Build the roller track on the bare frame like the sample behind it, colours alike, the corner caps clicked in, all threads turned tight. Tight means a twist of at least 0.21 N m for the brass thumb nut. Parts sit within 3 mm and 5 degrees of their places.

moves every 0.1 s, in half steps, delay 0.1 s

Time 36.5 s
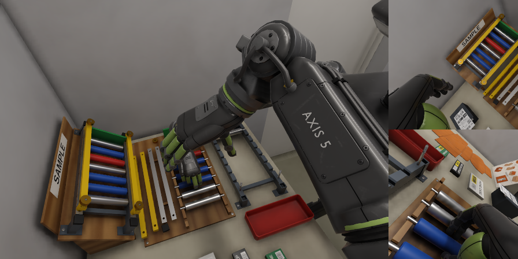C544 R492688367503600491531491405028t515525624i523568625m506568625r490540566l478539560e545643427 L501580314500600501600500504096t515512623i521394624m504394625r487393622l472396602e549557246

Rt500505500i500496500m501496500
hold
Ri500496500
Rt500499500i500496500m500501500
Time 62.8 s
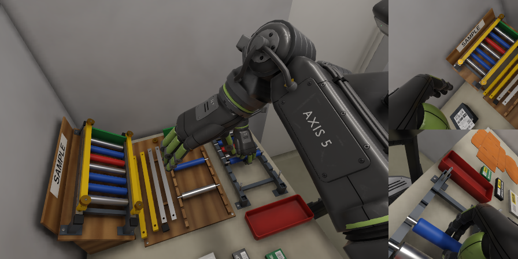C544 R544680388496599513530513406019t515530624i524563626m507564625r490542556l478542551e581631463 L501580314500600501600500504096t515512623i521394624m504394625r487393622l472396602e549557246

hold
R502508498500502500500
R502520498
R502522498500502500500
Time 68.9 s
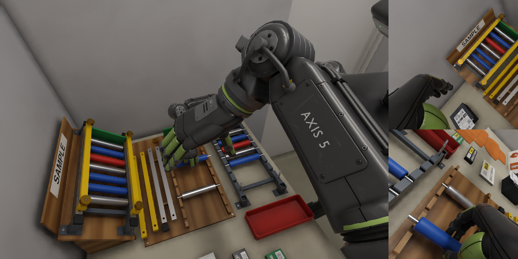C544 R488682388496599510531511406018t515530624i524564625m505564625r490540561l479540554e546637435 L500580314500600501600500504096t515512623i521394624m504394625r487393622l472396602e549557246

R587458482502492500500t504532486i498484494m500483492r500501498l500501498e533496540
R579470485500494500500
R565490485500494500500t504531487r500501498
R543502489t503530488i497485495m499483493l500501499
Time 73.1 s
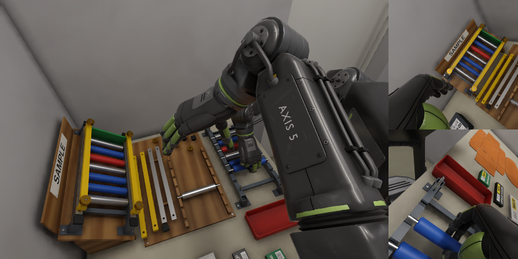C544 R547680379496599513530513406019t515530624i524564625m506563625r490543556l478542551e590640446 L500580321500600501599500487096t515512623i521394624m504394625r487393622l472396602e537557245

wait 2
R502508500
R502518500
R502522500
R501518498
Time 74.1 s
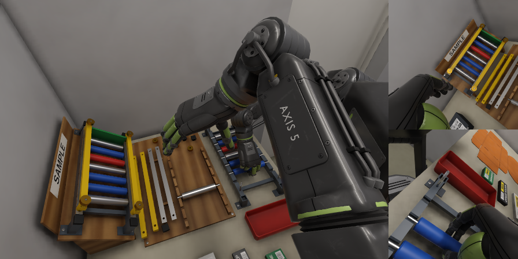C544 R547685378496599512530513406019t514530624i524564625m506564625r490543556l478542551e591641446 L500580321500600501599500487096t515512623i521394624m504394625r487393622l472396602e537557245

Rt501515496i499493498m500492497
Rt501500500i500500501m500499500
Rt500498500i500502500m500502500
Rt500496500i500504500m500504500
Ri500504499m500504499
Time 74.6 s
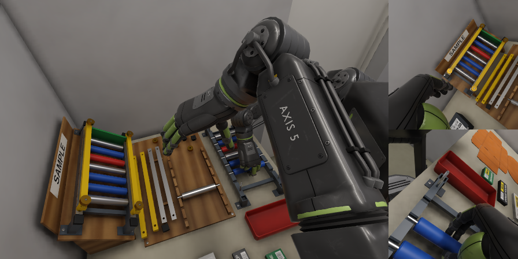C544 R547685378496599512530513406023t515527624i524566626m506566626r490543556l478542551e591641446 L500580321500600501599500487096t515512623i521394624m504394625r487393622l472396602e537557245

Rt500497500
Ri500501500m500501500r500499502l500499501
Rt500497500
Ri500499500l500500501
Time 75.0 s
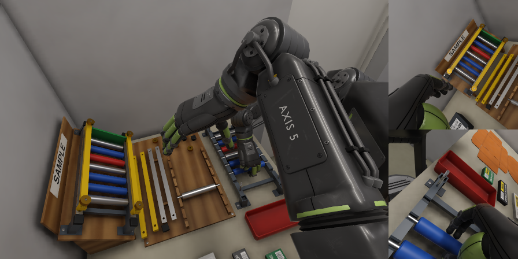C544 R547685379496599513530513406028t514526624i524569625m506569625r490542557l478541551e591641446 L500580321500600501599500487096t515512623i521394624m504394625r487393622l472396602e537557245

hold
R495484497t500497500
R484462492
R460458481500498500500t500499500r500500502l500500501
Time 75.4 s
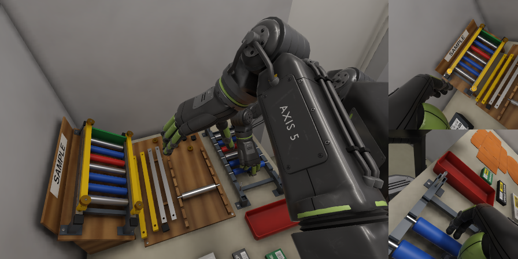C544 R546684378496599513530513406029t514524624i524568625m506569625r490542558l478541552e590641446 L500580321500600501599500487096t515512623i521394624m504394625r487393622l472396602e537557245

R431476469t501501500r500500503
R410490460t501502500i500501500r500499503l501498504
R405492457498500500500r500500502l501499503
R405492457r500500502
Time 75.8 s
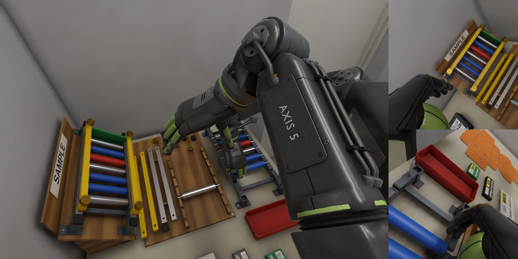C544 R529678371496599512531513406030t515524624i524568625m506569625r490541561l478540554e576643437 L500580321500600501599500487096t515512623i521394624m504394625r487393622l472396602e537557245

R408492458498498500500r500500502l501499503
R408492458
R406492459r500500502l500499503
R415500463r500500502l500500502
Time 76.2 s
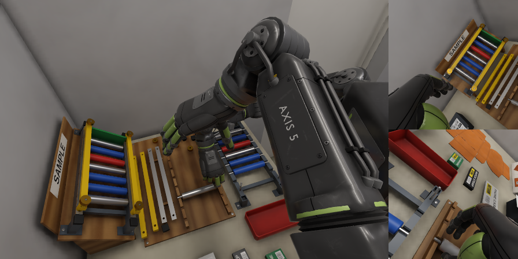C544 R508677362497599511532511406029t515524624i524569625m506569625r490541563l479539558e560641423 L500580321500600501599500487096t515512623i521394624m504394625r487393622l472396602e537557245

R431516471499500502500
R457520482r500500502
R484510494r500499501
Rr500499501
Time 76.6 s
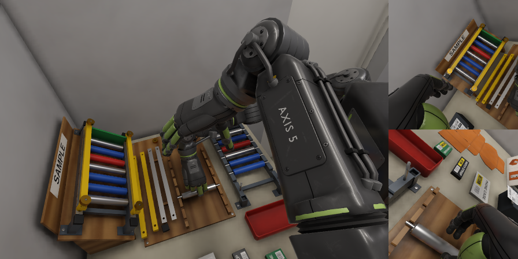C544 R495680356497599510532511406029t515524624i524569625m506569625r490541565l479539559e550637410 L500580320500600501599500487096t515512623i521394624m504394625r487393622l472396602e537557245

R503498503500500500500
R502498501
hold
R502508500
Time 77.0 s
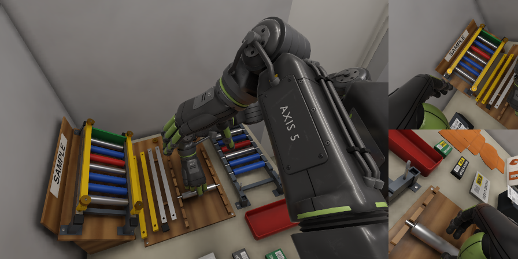C544 R495680356497599510532511406029t515524624i524569625m506569625r490540566l479539559e549637409 L501579320500600501599500487096t515512623i521394624m504394625r487393622l472396602e537557245

R501528498500504500500
R504538499
R504536499
R502526500499500502500
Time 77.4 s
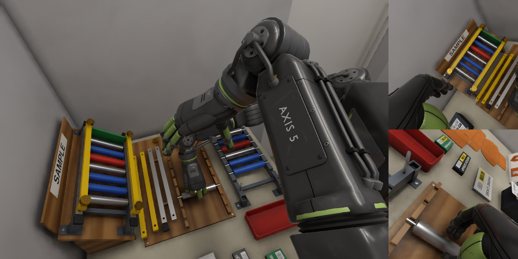C544 R495686356497599510531511405029t515524624i524569625m506569625r490540566l479539559e550639409 L500580320500600501599500487096t515512623i521394624m504394625r487393622l472396602e537557245

hold
R502500501
hold
hold
hold
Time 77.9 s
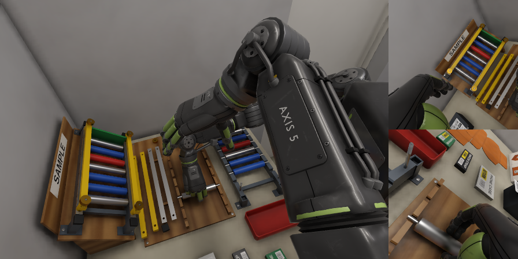C544 R495689356496599510531510405029t515524624i524569625m506569625r490540566l479539559e551640408 L500580320500600501599500487096t515512623i521394624m504394625r487393622l472396602e537557245

hold
hold
R502498501
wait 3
Rt500504500i499496500m500495500
hold
Rt500504500i500496500m500495500
Rt500504500i500496500m500501500
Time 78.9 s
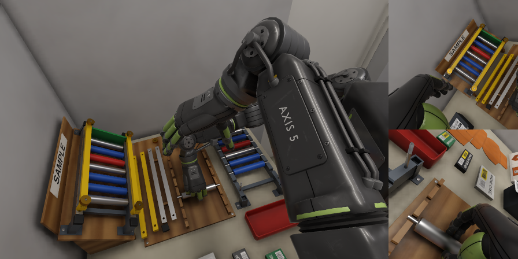C544 R495689356496599510531510405023t515527624i523566625m506565626r490540566l479539559e551640408 L500580320500600501599500487096t515512623i521394624m504394625r487393622l472396602e537557245

Rt500499500i500496500
Rt500507498i499498499m500495498
Rt502521493i499491497m500488496r500500498l500501498
Rt503533487i498485495m499483493r500500497l501500497
R504480501t504534485i498484494m499483492l501500497
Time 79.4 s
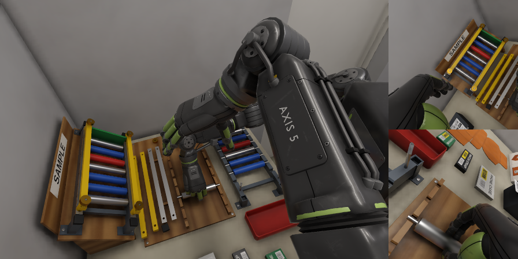C544 R495689356496599510531510405019t515529624i524564625m507564625r490540565l479539558e551640408 L500580320500600501599500487096t515512623i521394624m504394625r487393622l472396602e537557245

R504448501t504534485i497483494m499482492r500500497l501500498
R515420503r500500497l500500498
R539410507502500500500l500500498
R565422513r500500497l500500498
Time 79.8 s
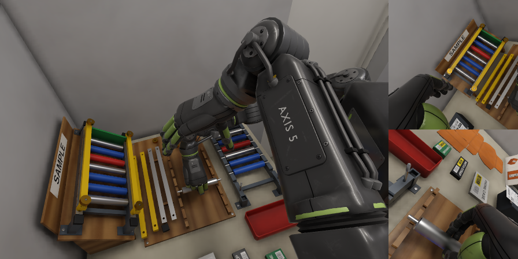C544 R497677356496599510531511405018t515530624i523564625m507564625r491540561l479539555e551638411 L500580320500600501599500487096t515512623i521394624m504394625r487393622l472396602e537557245

R587446520
R602470523502500500500t504532486r499501497l500501498e548512563
R608488524
R610498523
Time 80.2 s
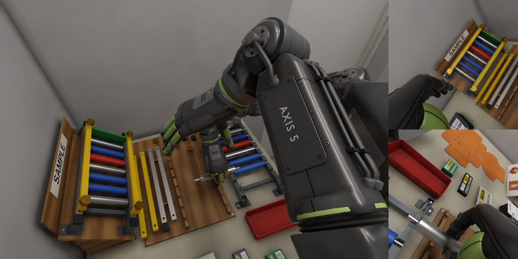C544 R516667361495599512530513406018t516530624i523564625m507563625r490540558l479540553e558639423 L500580320500600501599500487096t515512623i521394624m504394625r487393622l472396602e537557245

R610500523t503531487i498484495m498483493r500501499l500501499
R608508522502502500500
R604522521
R584542517t502529488i499484494m499484493r500501499l500501499
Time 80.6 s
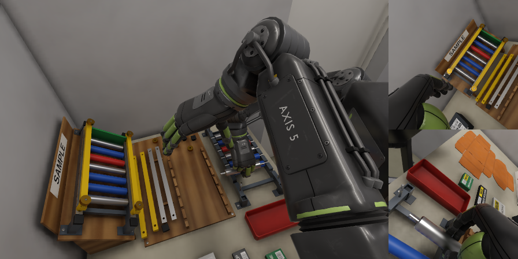C544 R540668366495599513530514405018t516530624i523564625m506563625r490541557l478541552e573642436 L500580321500600501599500487096t515512623i521394624m504394625r487393622l472396602e537557245

R554564512t502528489i499485495m500485493
R528558504t502527489r500501499
R510528500t502527490i498486495m500486493r500501499
Rt502526490i498487495
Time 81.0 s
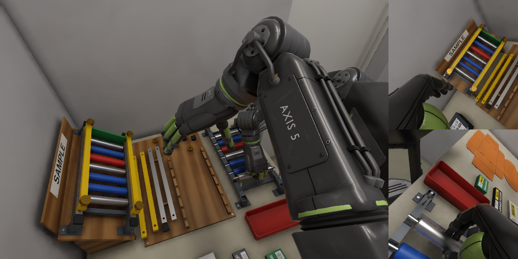C544 R550680369495599513529513405018t516530624i524564625m507563625r490542556l478542551e586644441 L501579321500600501599500487096t515512623i521394624m504394625r487393622l472396602e537557245

hold
Rm499487494
hold
R502496500502498500500t502529488i498486495m498485493
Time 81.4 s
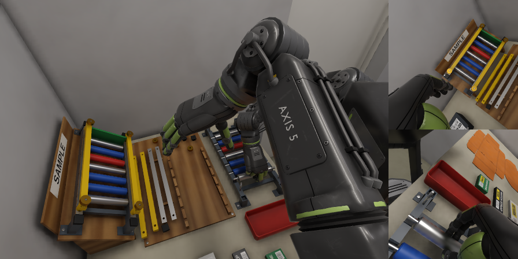C544 R550680368496599513530513405019t516530624i523563625m507563625r490543556l478542551e586645441 L500580321500600501599500487096t515512623i521394624m504394625r487393622l472396602e537557245

R501498498502496500500
R501502498500496500500
R501508498
R502516500500498500500t503530488i498485495m500484493
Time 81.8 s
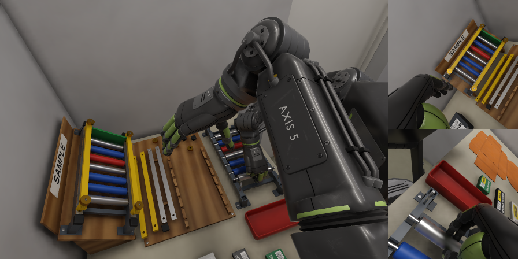C544 R550680368495599513532514406018t515530624i523564625m505563625r490543556l478542551e586645441 L500580321500600501599500487096t515512623i521394624m504394625r487393622l472396602e537557245

R502518500
R502516500500500500500
R501508498t502530488
hold
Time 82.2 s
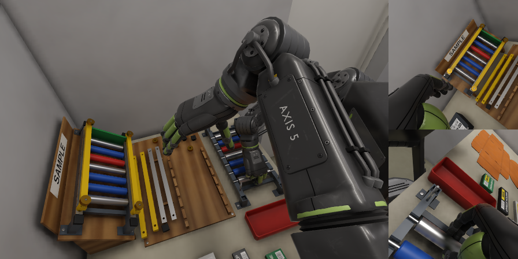C544 R550684368496599513532514406018t515530624i523564625m505563625r490543556l478542551e587646441 L500580321500600501599500487096t515512623i521394624m504394625r487393622l472396602e537557245

R502498500
hold
Rt502522492i499489496m500488495
Rt500508498i500496499m500496499
Rt500499500i500501500m500501500
Rt500497500i500503500m500503500
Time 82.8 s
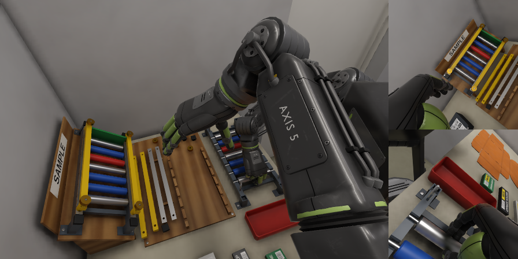C544 R550685368496599513532514406019t515529624i523564625m505563625r490543556l478542551e587646441 L500580321500600501599500487096t515512623i521394624m504394625r487393622l472396602e537557245

Rt500496500i500505500m500505500
hold
Ri500501500r500499502l500499501
hold
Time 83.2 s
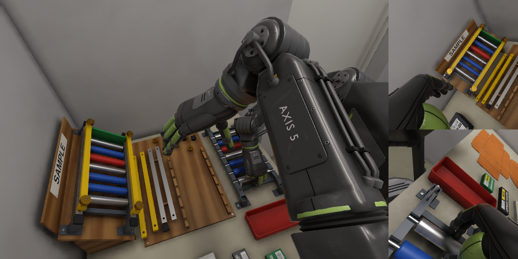C544 R550684368496599513532514406028t515525624i523568625m505568626r490543556l478542551e587646441 L500580321500600501599500487096t515512623i521394624m504394625r487393622l472396602e537557245

Ri501500500m501500500r500499505l501498505
Rr500499504l501499503
R500492500500502500500r500499507l501499506
R497468503500510500500
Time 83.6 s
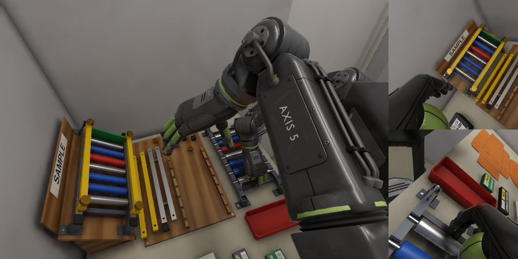C544 R550684368496599513532514406029t515524624i524568625m506569626r490541560l478540555e587646441 L500580321500600501599500487096t515512623i521394624m504394625r487393622l472396602e537557245

R488444509500522498500r500499504l500499504
R464444529499548496500
R440460551497572495500
R429478564495582495500
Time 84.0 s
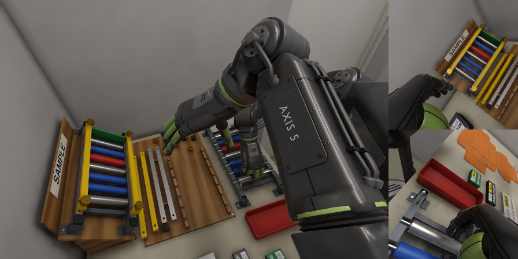C544 R548677370498599513520513403029t515524624i524569625m506569626r490540565l479539559e587642443 L500580321500600501599500487096t515512623i521394624m504394625r487393622l472396602e537557245

R426492569495584497500
R424496569495584497500
R424496568495584497500
R426496567496584499500
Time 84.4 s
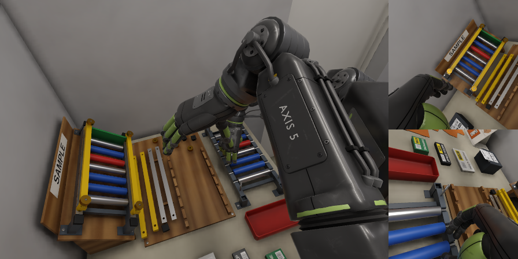C544 R532673384509599507460510409029t515524624i524569625m506569626r490540566l478539559e593638449 L500580321500600501599500487096t515512623i521394624m504394625r487393622l472396602e537557245

R426496567494582501500
R426496567494582501500
R425496567494584501500
R427496567497584503500
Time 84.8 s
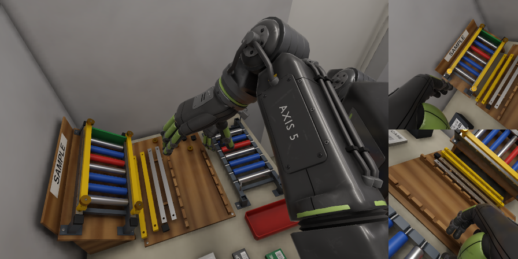C544 R513672401511599494410508457029t515524624i524569625m506569626r490540566l478539559e595637449 L500580321500600501599500487096t515512623i521394624m504394625r487393622l472396602e537557245

R427496565497584505500
R427496565497584505500
R427494565497584507500
R428496562497584507500
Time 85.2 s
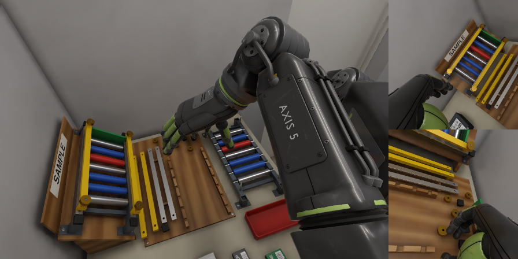C544 R496672416502599485402505520029t515524624i524569625m506569626r490540566l478539559e589641445 L500580321500600501599500487096t515512623i521394624m504394625r487393622l472396602e537557245

R427496563499586506500
R426494561501586506500
R429496558501582506500
R441510547503572505500
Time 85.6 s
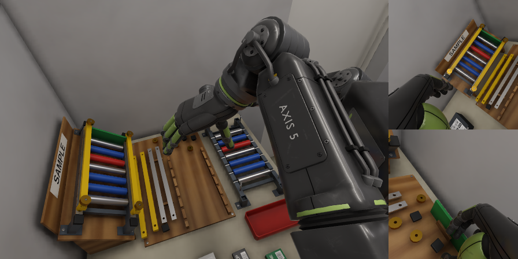C544 R481672429490598485428503569029t515524624i524569625m506569626r490540566l478539559e574644435 L500580321500600500599500487096t515512623i521394624m504394625r487393622l472396602e537557245

R456520533503558505500
R477514516503532503500
R494502501502510501500
hold
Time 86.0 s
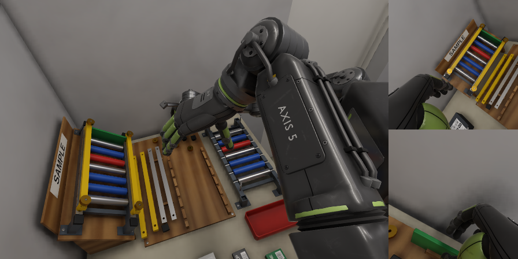C544 R469675439480598493470501595029t515524624i524569625m506569626r490540566l478539559e562642425 L500580321500600501599500487096t515512623i521394624m504394625r487393622l472396602e537557245

hold
R501498498
hold
R499498496
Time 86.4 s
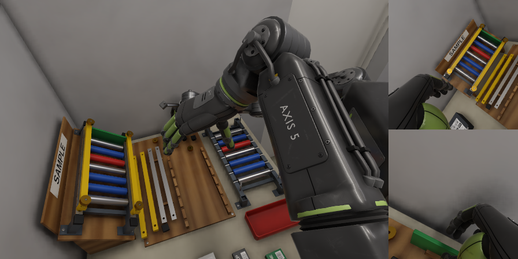C544 R469675439480598494471500596029t515524624i524569625m506569626r490540566l478539559e562642424 L501579321500600501599500487096t515512623i521394624m504394625r487393622l472396602e537557245

R499498496
hold
hold
R506502499
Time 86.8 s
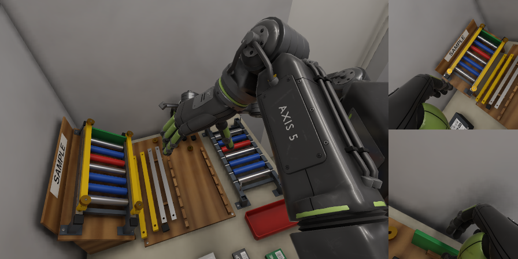C544 R468675439480598494470500596029t515524624i524569625m506569626r490540566l478539559e561642424 L500580321500600501599500487096t515512623i521394624m504394625r487393622l472396602e537557245

R506510499
R506518499
R504524499
R502526500
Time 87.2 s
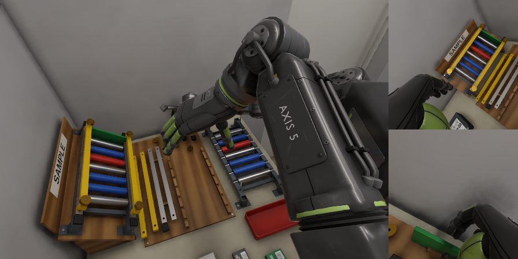C544 R469678439480598494471500596029t515524624i524569625m506569626r490540566l478539559e562643424 L500580321500600501599500487096t515512623i521394624m504394625r487393622l472396602e537557245

R502522500
R502512500
hold
hold
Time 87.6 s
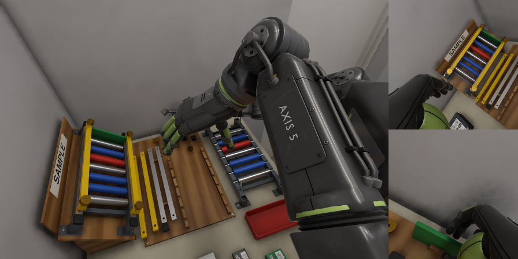C544 R469683439480598494470500596029t515524624i524569625m506569626r490540566l478539559e563644423 L500580321500600501599500487096t515512623i521394624m504394625r487393622l472396602e537557245

hold
hold
hold
R504496499
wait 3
Rt500505500i500495500m500494499
hold
Ri500495500m500494500
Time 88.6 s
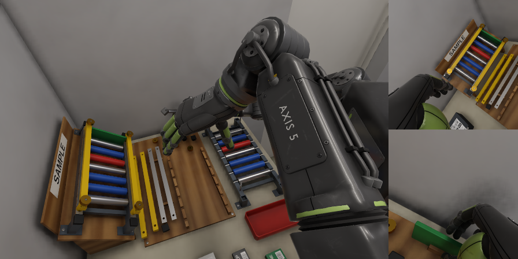C544 R469682439480598494470500596027t515525624i524568625m506567626r490540566l478539559e563644423 L500580321500600501599500487096t515512623i521394624m504394625r487393622l472396602e537557245

Rt500504500i500495500m500496500
Rt500504500i500495500m500496500
Ri500495500m500495500
Rt500504500i500495500m500495500
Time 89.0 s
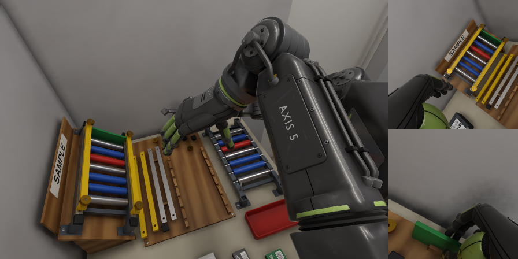C544 R469682439480598494470500596016t515530624i524562625m506561625r490540566l478539559e563644423 L500580321500600501599500487096t515512623i521394624m504394625r487393622l472396602e537557245

Rt500504500i500495500m500495500
Rt500504500i499495500m500495500
Rt500504500i499494500m500499500
Rt500504499i499498499m500498499
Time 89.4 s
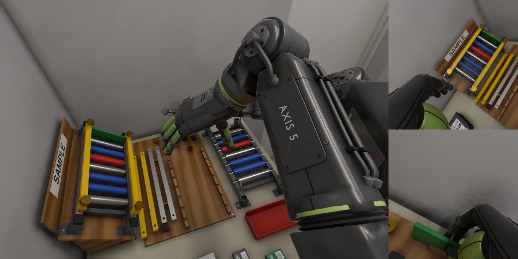C544 R469682439480598494470500596006t515535624i524555626m507555626r490540566l478539559e563644423 L500580321500600501599500487096t515512623i521394624m504394625r487393622l472396602e537557245

Rt501510496i499496497m499496497r500501498l501501498
Rt502517494i498493496m499492496r500500497
Rt502517494l501500497
R503480497i498492497r500500497l500500498
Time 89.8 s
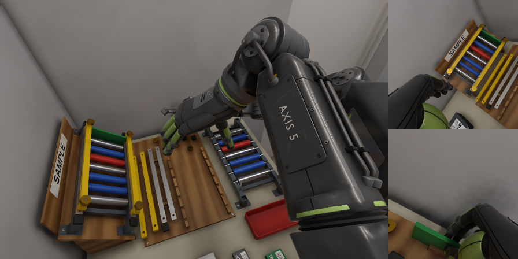C544 R469683439480598494470500596004t515536624i524555625m506555625r490540564l479540558e563644423 L500580321500600501599500487096t515512623i521394624m504394625r487393622l472396602e537557245

R503450497m500492496r500500497l500500498
R520432497l500500498 L503498497
R550432496502498500500r500500497l501501498
R577442494502498500500e547508542
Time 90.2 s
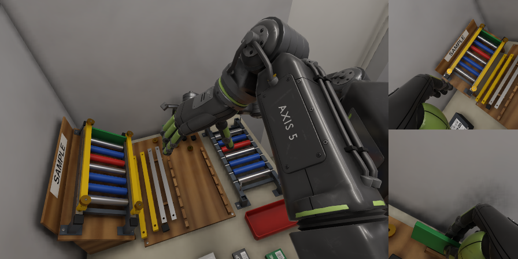C544 R470676439480598494471500596003t515537624i523555625m507555625r491540561l479540556e563643425 L500580321500600501599500487096t515512623i521394624m504394625r487393622l472396602e537557245

R591452493r499501497l500501498e558510544
R597462491502500500500e561510539
R597466491
R595466492502498500500r500501499l500501498
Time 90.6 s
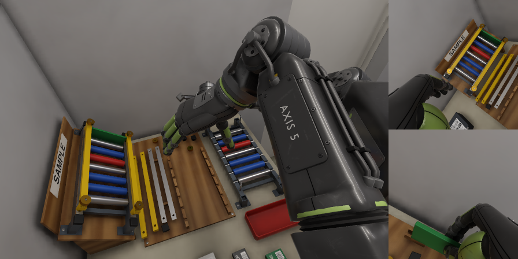C544 R489664438480598496470498595003t515537624i523555625m507555625r490541558l479541553e576645434 L501579321500600501599500487096t515512623i521394624m504394625r487393622l472396602e537557245

R595464492
R599466491
R601474492r500501499
R597496493502500500500e574496528
